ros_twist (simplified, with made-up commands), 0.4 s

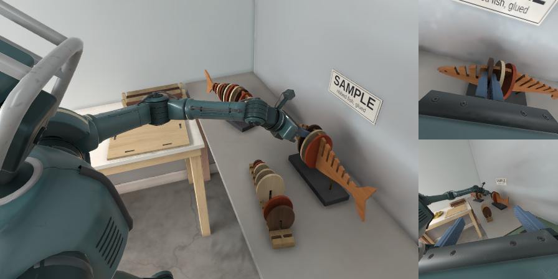R 333 -407 316, 53 84 -8, 84 -53 -2, 110. L 727 172 150, 82 -12 -56, -15 -99 0, 6. Base. Camera 204 -372 681, 27 75 -60, 91 -40 -8

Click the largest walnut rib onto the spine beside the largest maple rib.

right_twist: {linear: {x: 0.000, y: 0.000, z: 0.000}, angular: {x: 0.00, y: 0.00, z: 0.00}}
right_gripper: {position: 0.110}
left_twist: {linear: {x: -0.003, y: 0.001, z: -0.070}, angular: {x: 0.00, y: 0.10, z: 0.02}}
left_gripper: {position: 0.000}
cmd_vel: {linear: {x: 0.000, y: 0.000}, angular: {z: 0.000}}
